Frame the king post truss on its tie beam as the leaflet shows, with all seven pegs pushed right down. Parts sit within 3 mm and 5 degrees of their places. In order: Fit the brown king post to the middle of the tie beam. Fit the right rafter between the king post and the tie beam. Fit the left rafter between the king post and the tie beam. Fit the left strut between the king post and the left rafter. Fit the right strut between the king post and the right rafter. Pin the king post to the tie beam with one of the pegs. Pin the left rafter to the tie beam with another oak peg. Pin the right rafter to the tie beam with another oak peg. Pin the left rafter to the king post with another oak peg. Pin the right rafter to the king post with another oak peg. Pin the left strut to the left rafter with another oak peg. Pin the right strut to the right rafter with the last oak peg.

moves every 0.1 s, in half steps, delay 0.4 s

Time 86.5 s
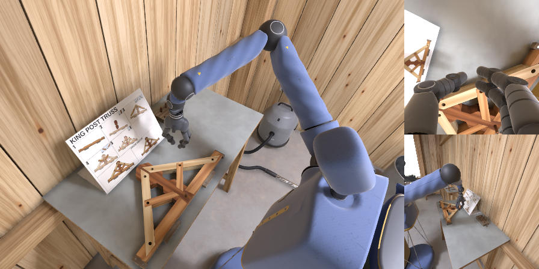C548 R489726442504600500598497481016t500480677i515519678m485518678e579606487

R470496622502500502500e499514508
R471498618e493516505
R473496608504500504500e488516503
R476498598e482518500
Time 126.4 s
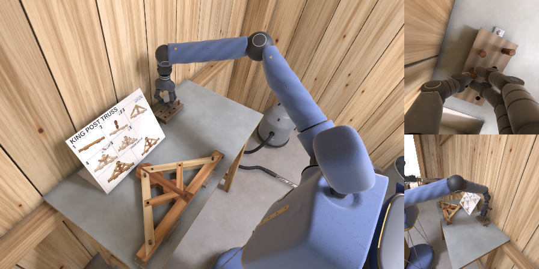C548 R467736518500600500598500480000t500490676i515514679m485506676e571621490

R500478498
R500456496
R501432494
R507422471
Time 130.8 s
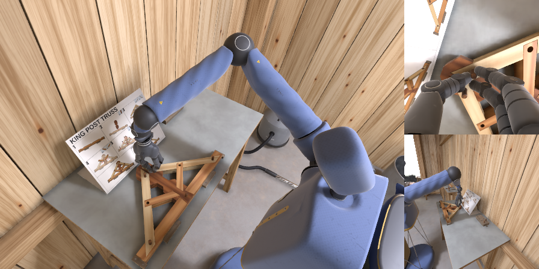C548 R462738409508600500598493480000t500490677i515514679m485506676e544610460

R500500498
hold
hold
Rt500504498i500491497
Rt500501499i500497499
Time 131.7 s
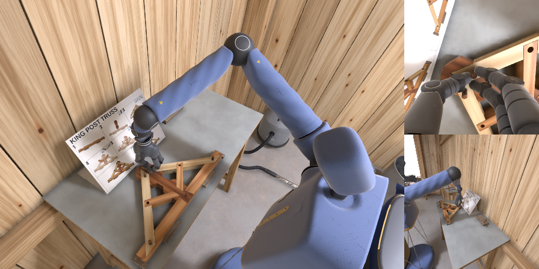C548 R462738409508600500598493480000t500489677i515514679m485506676e544610461

Rt500492500i500506499m500508501
Rt500494500i500502500m500508502
Ri500500499m500507502
Ri500498500
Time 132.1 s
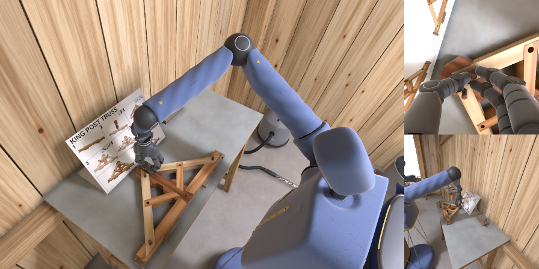C548 R462738409508600500598493480004t500486677i515517679m485508676e544611461

hold
hold
R500486496m500501500
R502470500
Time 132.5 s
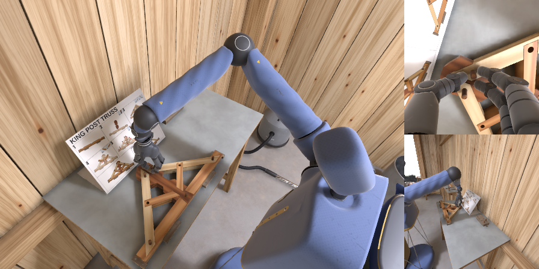C548 R462738409508600500598493480016t500480677i515520678m485517678e544610461

R507452515
R515446536
R526456569502500502500
R535474600e561484550
R539486618500500502500e569492559
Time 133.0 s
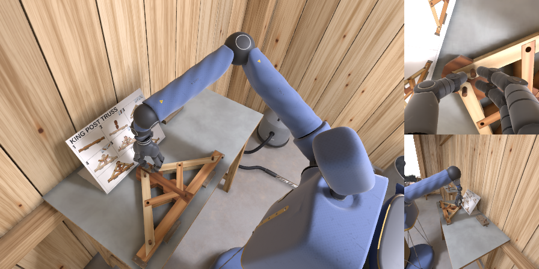C548 R462735410507600500598493480016t500480677i515519678m485518678e545609460

R541492620e569496557
R539496618500500502500e563502552
R535496620
R533494620502500502500
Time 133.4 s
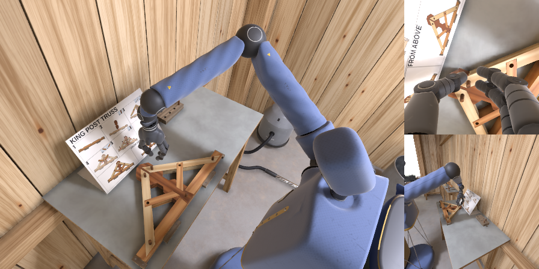C548 R467727424506600501598494480016t500480677i515519678m485518678e556603468

R530496621
R526496623502500502500e547506531
R524496623e542506526
R520494623502500502500e534510525
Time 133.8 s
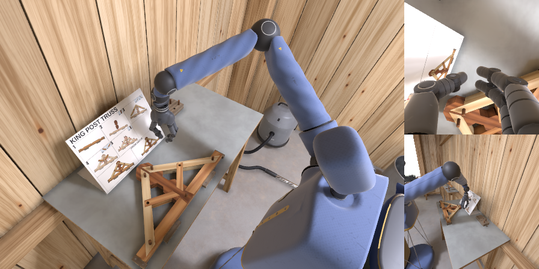C548 R475726450505600499598495481016t500480677i515519678m485518678e571603480

R516496624502500502500e526514523
R514496624504502502500e520526526
R512496622504500502500e515542532
R509498611502500502500
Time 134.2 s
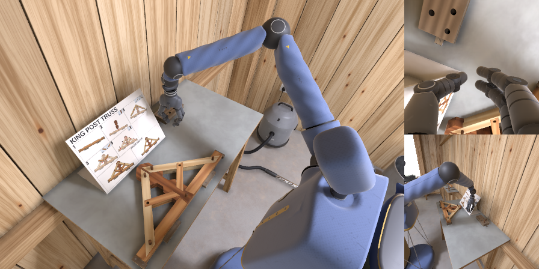C548 R480726474503600499598497481016t500480677i515519678m485518678e582604487

R508500599502500502500
R506502579
R504504559
R502510538
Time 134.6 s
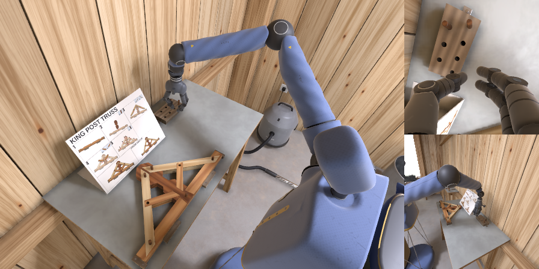C548 R484725505502600499598498481016t500480677i515519678m485518678e588609493

R502512520
hold
hold
R500496496
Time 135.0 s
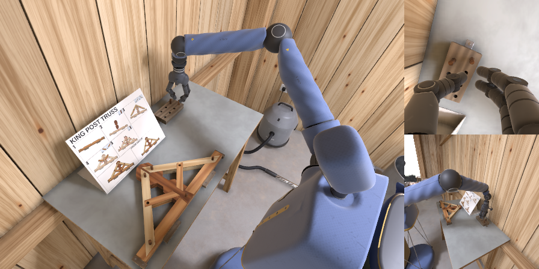C548 R485727524501600499598499481016t500480677i515519678m485518678e588613495

hold
hold
R500506496
R500516496500500502500
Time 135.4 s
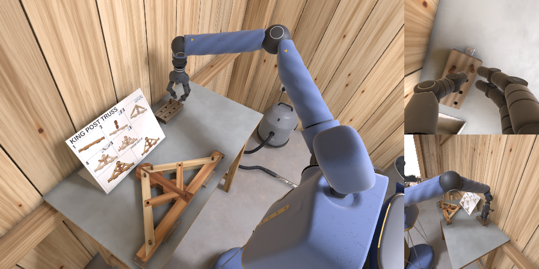C548 R485729527501600500598499481016t500480677i515519678m485518678e588614496

R500524496
R500528496t500504500i500495500m500496500e493530511
R498522496t500505500m500495500e493532511
R500514496t500505500i500494500
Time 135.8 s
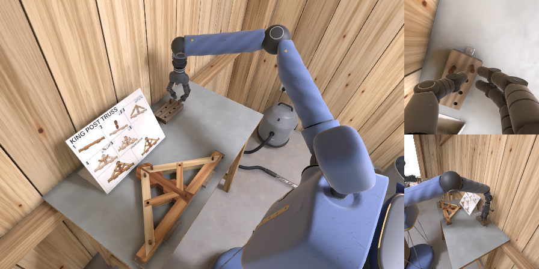C548 R485730527501600500598499481016t500480677i515519678m485518678e588614496

R500506496t500505500i500494500m500495500
Rt500505500i500494500m500495500
Rt500500499i500499499m500495500
Rt500499499i500500499m500495500
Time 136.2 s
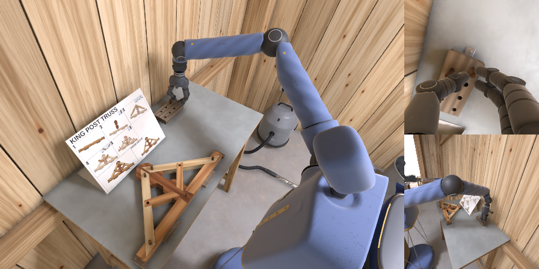C548 R485736527500600500598500481009t500484677i515515678m485515678e588619498

Rt500504498i500495498m500499499
Rt500508498i500493498m500498499
Rt500511497i500491498m500497498
Rt500509497i500491497
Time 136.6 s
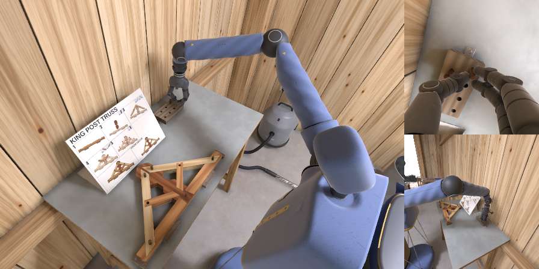C548 R485736527500600500598500481004t500485677i515513679m485510678e589620499

Rt500507497i500490496
hold
Ri500489496
R500494496
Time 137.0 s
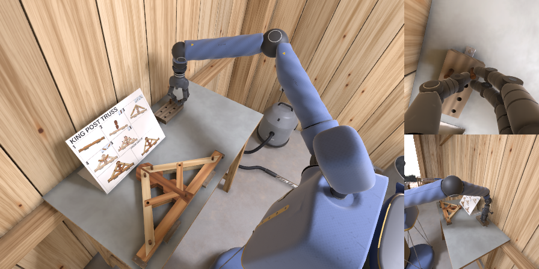C548 R485736527500600500598500481000t500488676i515514679m485507677e588620499

hold
hold
hold
R500482498
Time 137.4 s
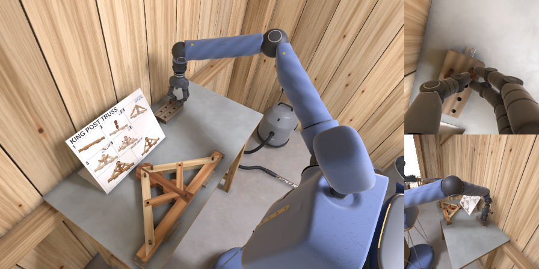C548 R485736527500600500598500481000t500488676i515513679m485506676e588620499

R500464496
R499440492
R500422482
R493422445
R487438404
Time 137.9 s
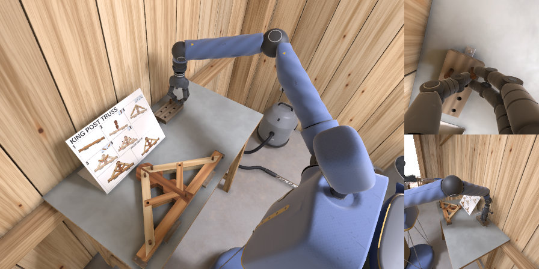C548 R485735527500600500598500481000t500488676i515513679m485506676e589619499

R483464380500500498500e484474478
R482484372e478482480
R481494366498500498500e475492486
R481496366e471496485
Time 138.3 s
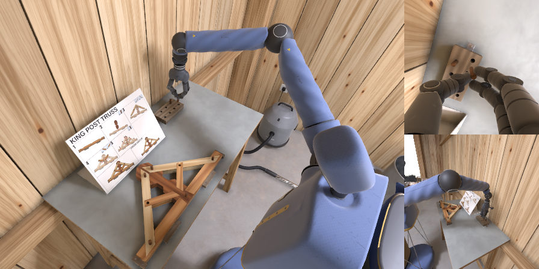C548 R484721522499600500598501481000t500489676i515513679m485505676e591612496

R483498364496500498500e466498483
R483498364e462500480
R481496366e458500478
R481496366e456500476
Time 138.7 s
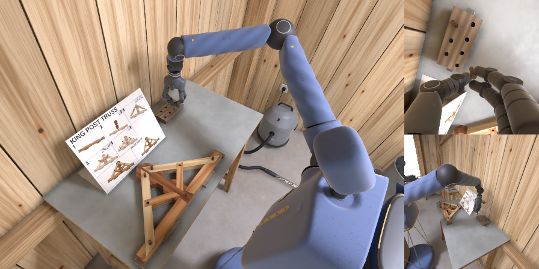C548 R481716499500600501598500481000t500489676i515513679m485505676e588606492

R481496364e450502473
R483498366496500498500e447496465
R483498366t500505498i500488495e447472445
R483496368e447472443
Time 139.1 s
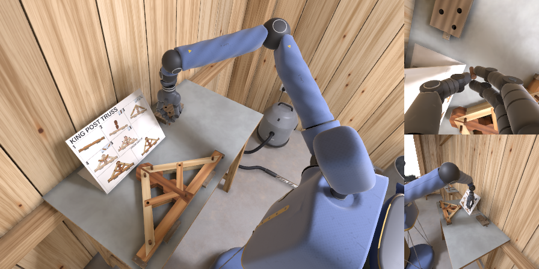C548 R477716470501600500598499481000t500489676i515513679m485505676e581604487

R483494366e445490448
R483498366e440504452
R481498368e439506450
R483498368498500498500e437506446
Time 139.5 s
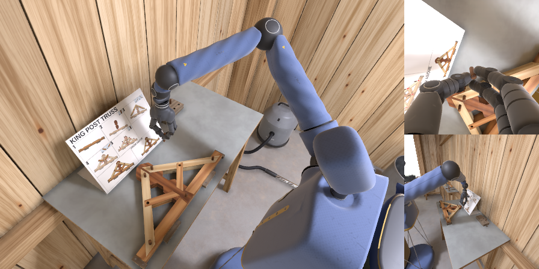C548 R474716442502600499598498481000t500489676i515513679m485505676e570600477

R483498366e435508442
R483498366e438508438
R484498378498500500500e445508440
R487500390e451510445
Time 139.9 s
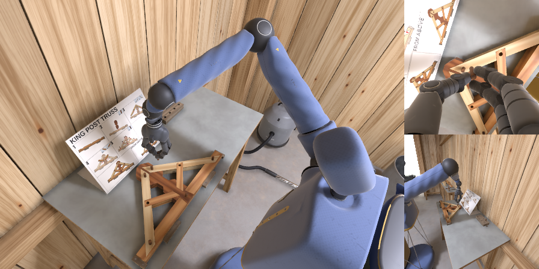C548 R469716410502600499598498480000t500488676i515513679m485505676e558598465

R489502410498500500500e458512454
R491508429e465514464
R494512453498500500500e476516480
R499514474e485516492
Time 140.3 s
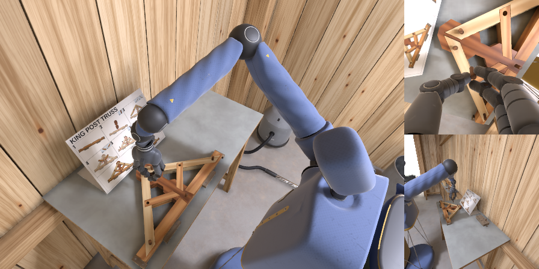C548 R466716382504600499598496480000t500488676i515513679m485505676e544598451

R501508490e492510499
hold
hold
hold
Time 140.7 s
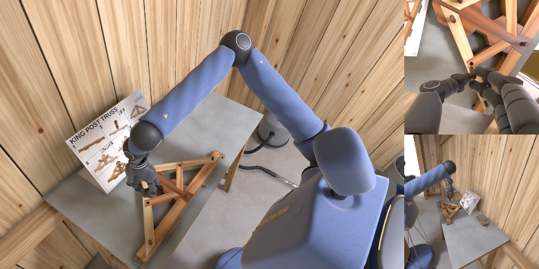C548 R464718367504600498598496480000t500488676i515513679m485505676e537600442

hold
hold
R500500498
hold
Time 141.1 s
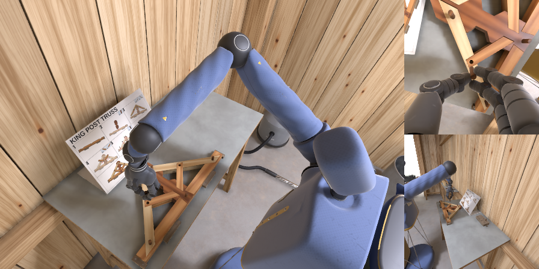C548 R463719366504600498598496480000t500488676i515513679m485505676e536601441

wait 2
R500514498502500496500
R500532500507500493500
R500540500
R500536498
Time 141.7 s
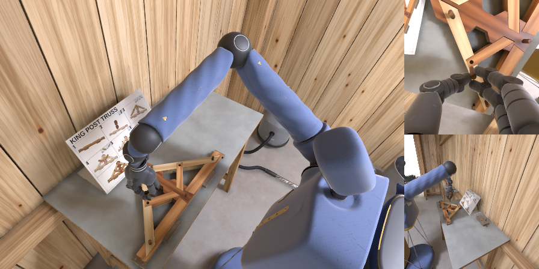C548 R463719366504600498598496480000t500488676i515513679m485505676e536601441

R502528500
R504524498
R502524498
R500528498
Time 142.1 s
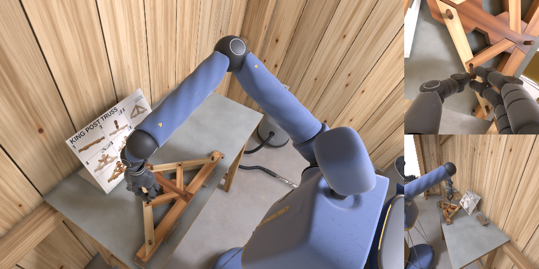C548 R463725367507600500598493480000t500488676i515513679m485505676e533604439

R500530498
R502530498
R502524498
R502514498
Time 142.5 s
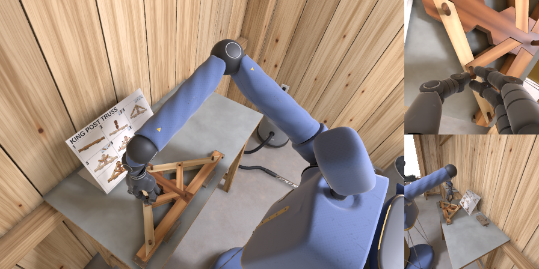C548 R464730367507600500598493480000t500488676i515513679m485505676e531608439

R502506496
hold
hold
R500500498
